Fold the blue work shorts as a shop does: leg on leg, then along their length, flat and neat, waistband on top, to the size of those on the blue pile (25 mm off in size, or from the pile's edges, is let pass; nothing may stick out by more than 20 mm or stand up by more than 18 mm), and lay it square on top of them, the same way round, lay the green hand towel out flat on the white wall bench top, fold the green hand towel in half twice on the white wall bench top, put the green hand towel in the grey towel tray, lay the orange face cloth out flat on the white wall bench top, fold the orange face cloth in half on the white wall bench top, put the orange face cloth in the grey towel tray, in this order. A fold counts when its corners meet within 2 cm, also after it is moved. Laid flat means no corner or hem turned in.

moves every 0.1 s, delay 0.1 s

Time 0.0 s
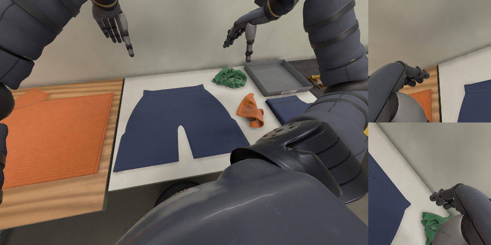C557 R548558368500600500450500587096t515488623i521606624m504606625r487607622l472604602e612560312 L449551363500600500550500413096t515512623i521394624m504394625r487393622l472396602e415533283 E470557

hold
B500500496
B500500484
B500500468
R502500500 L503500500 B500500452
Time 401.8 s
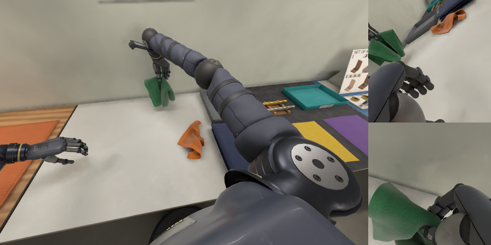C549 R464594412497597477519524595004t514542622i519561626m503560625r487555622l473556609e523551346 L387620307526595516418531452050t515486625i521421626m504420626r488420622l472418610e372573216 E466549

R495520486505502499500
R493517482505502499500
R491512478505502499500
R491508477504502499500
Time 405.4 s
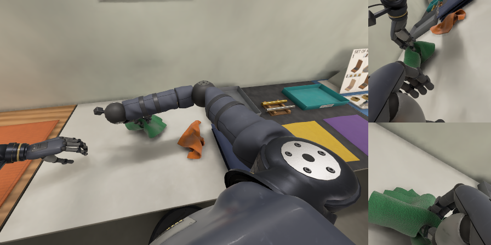C549 R445621352502600508515492599004t514542622i519561626m503561626r487555622l473556609e518568343 L387620307526595516418531452050t515486625i521421626m504420626r488420622l472418610e372573216 E466549

R504511478501491500500
R504511477501490500500e505502501
R505511477502489500500
R505510478502488500500
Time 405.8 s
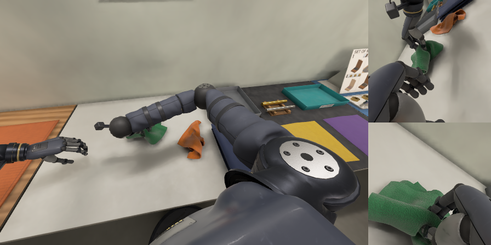C549 R446626342501599510500490599004t515543622i519561626m503561626r487555622l473556609e520570343 L387620307526595516418531452050t515486625i521421626m504420626r488420622l472418610e372573216 E466549

R506510479501488500500
R507510480501488500500
R507510480501487500500
R506510481501487500500i501477491
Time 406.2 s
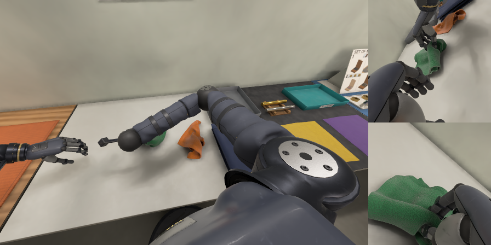C549 R449630333499599512482488598004t515543622i519561626m503560626r487554622l473556609e523572343 L387620307526595516418531452050t515486625i521421626m504420626r488420622l472418610e372573216 E466549

R506509483501487500500
R506509484501487500500e507499502
R507509484501487501500l500499500e508499502
R507508485501488501500t503530484e508500502
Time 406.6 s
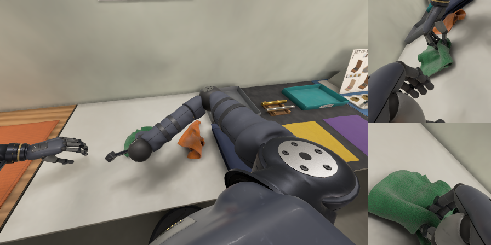C549 R451634326495599514463485592004t517542623i522561626m503560625r487554622l473556609e526572344 L387620307526595516418531452050t515486625i521421626m504420626r488420622l472418610e372573216 E466549

R505507490500492500500
hold
Rr500499500
hold
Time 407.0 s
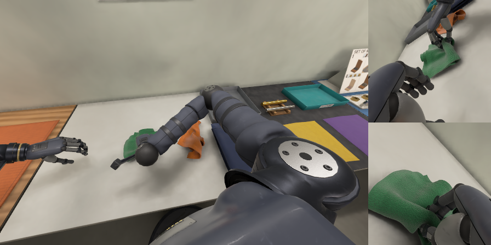C549 R452634324494599515457484589003t517543623i522561626m503560625r487554622l473555609e527572345 L387620307526595516418531452050t515486625i521421626m504420626r488420622l472418610e372573216 E466549

hold
R502504496t503528485i498478491l500501500
R504504492498500499500t501516492i499485494m501493497r500502500l500503500
R505502491495500498500t499492500i500502498m501505499r500511500l499510500
R505500492492500497500t498477502i500512499m501513500r501516500l498519500
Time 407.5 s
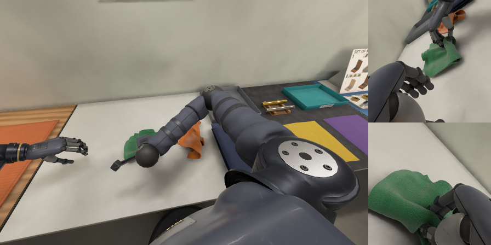C549 R454634322495599512457487589006t517541623i522562626m504561625r487556622l473558609e527572345 L387620307526595516418531452050t515486625i521421626m504420626r488420622l472418610e372573216 E466549

R503500495t498475502i499514499m501515500r501515499l500517500
R501500498497501499500t498477501i499512500m500513500r501514499l501512500
Rt500492500i500509500m500509500r500511499l501506500
Rt500501500m500506500r499505500
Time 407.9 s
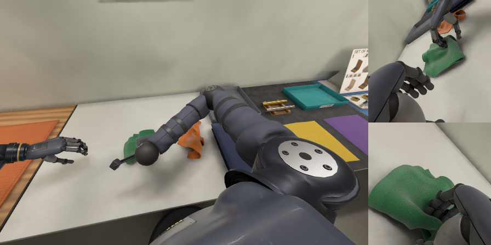C549 R454633320497600507457492590046t514515624i521576625m504576625r488575621l472576609e528572345 L387620307526595516418531452050t515486625i521421626m504420626r488420622l472418610e372573216 E466549

Ri500503500l500501500
Rt501500500i500504500m500504501r500501501l500503500
R500492501501498500500t500498500
R500478501503496501500t500497500m500504501r500502500l500503500
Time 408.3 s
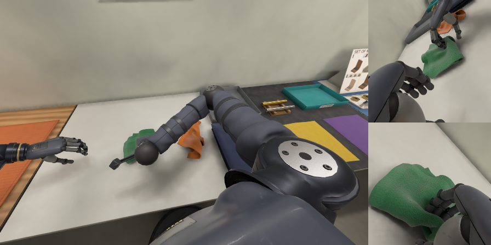C549 R454632320497600507456492589048t515517624i521580625m504580625r488577622l472579610e528571345 L387620307526595516418531452050t515486625i521421626m504420626r488420622l472418610e372573216 E466549

R501470501503494502500t500497500i500503500m500504500r500503500l500503500e506481505
R501470500503493503500t500497500i500500501m500499500l500503500e507479505
R504474501504490503500i500499501
R508478504505488504500t500498500i500498500r500502500l500502500
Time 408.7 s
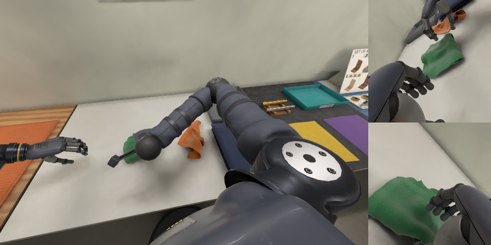C549 R455620320492599512447485583053t515514624i521582626m504582625r488580622l472582610e532564347 L387620307526595516418531452050t515486625i521421626m504420626r488420622l472418610e372573216 E466549

R513481508505486505500
R517481510505486505500
R520482512505486505500t500499500i500501500m500501500r500501500
R521482513505486505500
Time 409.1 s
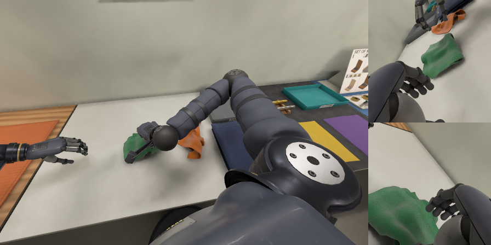C549 R461612325482597517432475569053t515513624i521581625m504581625r488581622l472584610e551558348 L387620307526595516418531452050t515486625i521421626m504420626r488420622l472418610e372573216 E466549

R521484513505486505500t500498500r500501500l500501500e558486490
R521486513504486505500t500499500
R522487514504486506500t500498500i500501500m500501500r500502500l500502500
R523488515503486506500t500499500r500501500l501500500
